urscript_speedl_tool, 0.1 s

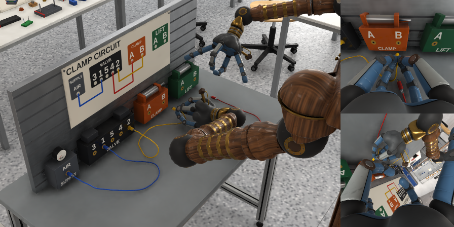R 184 1048 1656, -48 60 -63, -37 -80 -48, 23, tips 0 -22 163, 146 0 157, 0 21 162, -146 0 158. L 47 1226 1626, -78 29 56, 25 -68 69, 0, tips 0 7 177, 7 -1 177, 2 -12 178, -12 3 178. Base. Camera 1286, 0 61 79, 100 0 0

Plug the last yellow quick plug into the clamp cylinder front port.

speedl(in_tool([0.000, 0.000, 0.000, 0.00, 0.00, 0.00]), a=5) # right
rq_move(224) # right
set_thumb([0.000, 0.000, 0.000]) # right
set_index([0.000, 0.000, 0.000]) # right
set_middle([0.000, 0.000, 0.000]) # right
set_ring([0.000, 0.000, 0.000]) # right
speedl(in_tool([0.000, 0.000, 0.000, 0.00, 0.00, 0.00]), a=5) # left
rq_move(255) # left
set_thumb([0.000, 0.000, 0.000]) # left
set_index([0.000, 0.000, 0.000]) # left
set_middle([0.000, 0.000, 0.000]) # left
set_ring([0.000, 0.000, 0.000]) # left
set_base([0.000, 0.000, 0.00])
